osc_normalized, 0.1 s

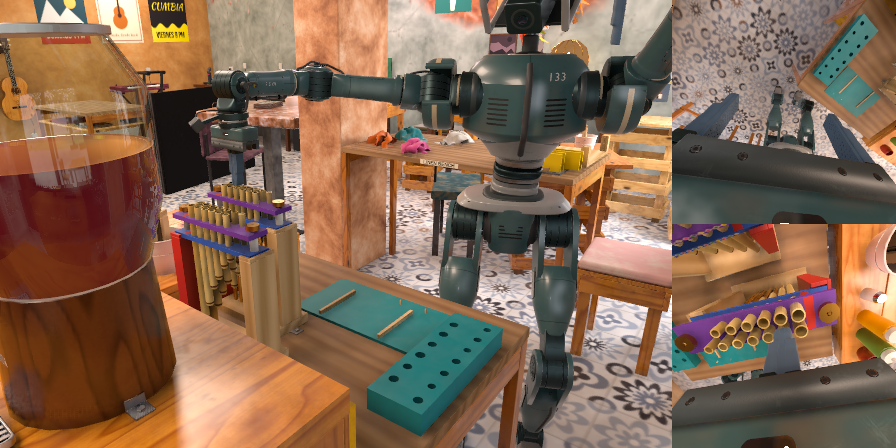R 426 -617 327, 1 -1 -100, -40 -92 1, 0. L 489 165 612, 0 0 -100, 0 -100 0, 110. Base. Camera 1423 -69 615, -90 -28 -34, -29 96 -2

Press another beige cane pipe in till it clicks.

[-0.002, -0.002, 0.031, 0.000, 0.000, 0.000, 0.97, 0.000, 0.000, 0.000, 0.000, 0.000, 0.000, -1.00, 0.000, 0.000, 0.000]
